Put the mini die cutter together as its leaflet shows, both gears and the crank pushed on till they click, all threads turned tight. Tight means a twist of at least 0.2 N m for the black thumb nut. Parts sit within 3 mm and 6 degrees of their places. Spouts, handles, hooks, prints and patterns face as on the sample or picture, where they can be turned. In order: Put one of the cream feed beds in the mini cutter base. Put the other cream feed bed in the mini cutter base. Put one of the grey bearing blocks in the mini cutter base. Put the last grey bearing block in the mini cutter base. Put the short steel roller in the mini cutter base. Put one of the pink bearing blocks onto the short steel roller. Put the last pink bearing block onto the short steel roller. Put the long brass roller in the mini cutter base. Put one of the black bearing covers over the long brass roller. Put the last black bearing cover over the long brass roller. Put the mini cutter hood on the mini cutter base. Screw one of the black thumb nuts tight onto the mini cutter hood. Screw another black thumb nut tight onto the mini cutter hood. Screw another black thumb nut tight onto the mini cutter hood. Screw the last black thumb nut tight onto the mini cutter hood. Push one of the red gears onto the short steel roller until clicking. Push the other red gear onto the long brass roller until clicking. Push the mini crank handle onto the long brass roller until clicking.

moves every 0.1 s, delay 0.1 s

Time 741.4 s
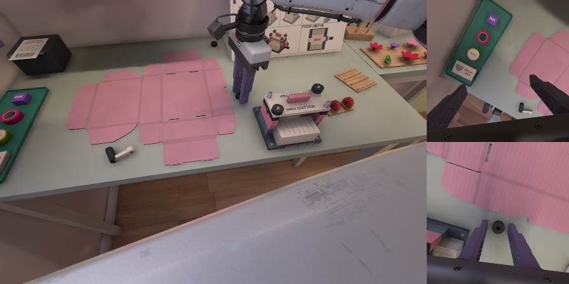C557 R517596356500600499469501595041e584527323 L386546324500600500565500576128e387495251 E481557

hold
R500500500500500500460
hold
hold
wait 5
R500491500
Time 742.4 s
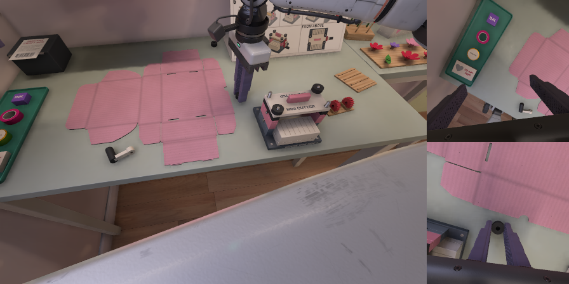C557 R517596357500600499469501595024e584528323 L386546324500600500565500576128e387495251 E480557

R502482499500498500500
R511474494500490500500
R521470488500481500500
R531465482500472500500
R537461478500466499500
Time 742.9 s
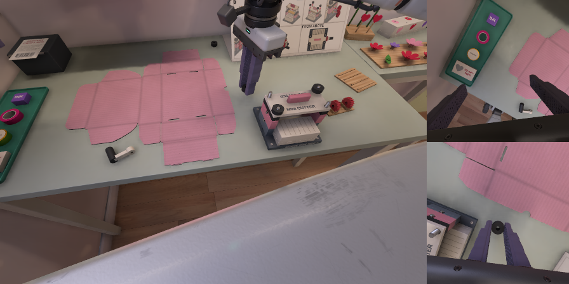C557 R522586354500600500455500589024e589524320 L386546324500600500565500576128e387495251 E481557

R539461475500464499500
R540464473499463499500
R543471470499461499500
R544479468499460499500
R543489467499461499500
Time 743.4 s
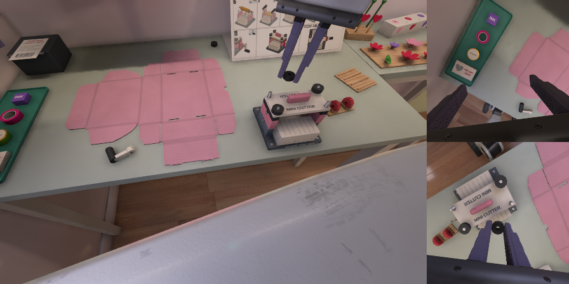C557 R543566340499600501408499540024e608522307 L386546324500600500565500576128e387495251 E481557

R539497469499465499500
R528507477499475499500
R516515487499485499500
R507515494499493499500
R502510498499498500500
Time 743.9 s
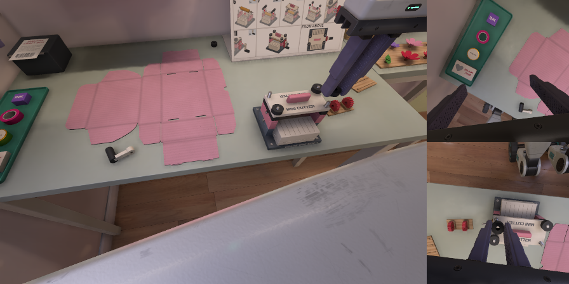C557 R561567326500600501401500486024e621527291 L386546324500600500565500576128e387495251 E480557

hold
hold
hold
R501502501
R501503501
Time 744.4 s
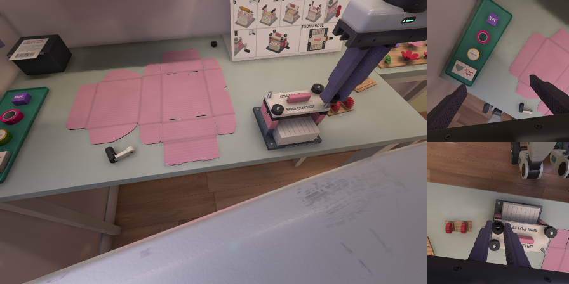C557 R561569326500600500401500484024e622528290 L386546324500600500565500576128e387495251 E480557

R500505501
R500507500
R500508500
R500507500
R500504500
